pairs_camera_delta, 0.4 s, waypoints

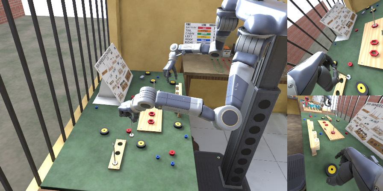R 211 -120 1581, 23 95 20, -77 31 -56, 47, tips 15 4 125, 15 89 125, 6 44 74, -10 40 66, -22 39 60. L -63 114 1004, -8 80 59, 63 50 -59, 0, tips 18 -36 106, 20 -51 108, 7 -45 63, -10 -43 56, -22 -42 51. Base. Camera 776, 1 -85 -53

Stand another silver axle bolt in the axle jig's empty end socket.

R: position x=+0 y=+0 z=+0 grip=-1 thumb thumb_x=+0 thumb_y=+0 thumb_z=+0 index index_x=+0 index_y=+0 index_z=+0 middle middle_x=+0 middle_y=+0 middle_z=+0 ring ring_x=+0 ring_y=+0 ring_z=+0 little little_x=+0 little_y=+0 little_z=+0 | L: position x=+69 y=-53 z=+79 rotation rx=+0.0 ry=+0.3 rz=-0.5 thumb thumb_x=+1 thumb_y=-6 thumb_z=-3 index index_x=+1 index_y=+4 index_z=-3 middle middle_x=+0 middle_y=+0 middle_z=+0 ring ring_x=+0 ring_y=+0 ring_z=+0 little little_x=+0 little_y=+0 little_z=+0 | base forward=+0 left=+0 turn_left=+0.0
